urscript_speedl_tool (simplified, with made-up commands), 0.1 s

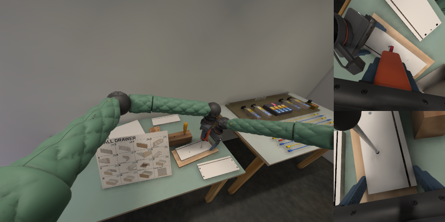R 305 765 555, -46 87 -19, -37 0 93, 100. L 255 616 520, 0 100 -1, -70 -1 -71, 42. Base. Camera 801, 0 62 78, 100 0 0

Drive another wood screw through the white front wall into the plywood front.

right: speedl(in_tool([0.000, 0.000, 0.000, 0.00, 0.00, 0.00]), a=5)
right: rq_move(47)
left: speedl(in_tool([0.000, 0.000, 0.004, 0.00, 0.00, 0.00]), a=5)
left: rq_move(181)
set_base([0.000, 0.000, 0.00])
